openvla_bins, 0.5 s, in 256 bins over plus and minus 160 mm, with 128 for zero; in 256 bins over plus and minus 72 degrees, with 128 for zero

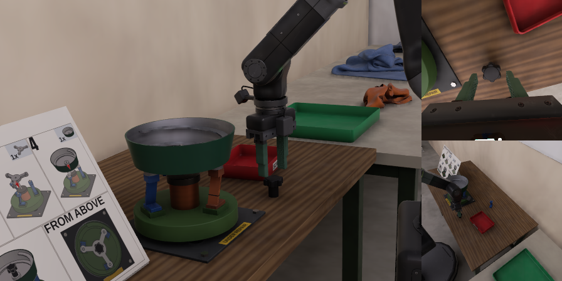R 132 56 1236, 6 96 27, 70 -23 68, 54. Base. Camera 465, -6 -96 -27

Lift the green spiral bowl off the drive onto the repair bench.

113 48 97 128 131 129 125 128 128 128
